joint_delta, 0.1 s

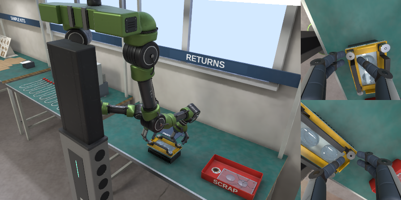R joints 6 5 78 25 -114 40, 440 -215 893, 2 0 -100, 74 -67 1, 28, tips 0 -23 145, 12 22 146, -12 22 146. L joints -51 -9 93 -26 -52 -137, 346 -45 892, 0 0 -100, 95 -31 0, 28, tips 0 23 145, 12 -22 147, -12 -22 146. Torso joints 822. Base. Camera -677 -916 1862, 68 58 -45, 65 -76 0

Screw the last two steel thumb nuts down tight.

R493491515485503477496t500504500i500496500m500497500 L506497503524520448495t500496500i500505500m500503501 B500500500
